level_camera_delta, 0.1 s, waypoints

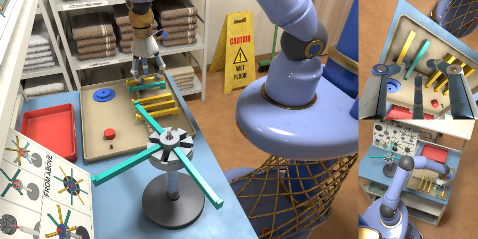R -119 514 814, 1 100 -1, 30 -1 -96, 41, tips 0 -28 147, 25 14 147, -25 15 146. Base. Camera 585, -1 66 75, 100 2 0

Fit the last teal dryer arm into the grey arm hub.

R500508502500500501501t500500500i500500500m500500500 B500500500
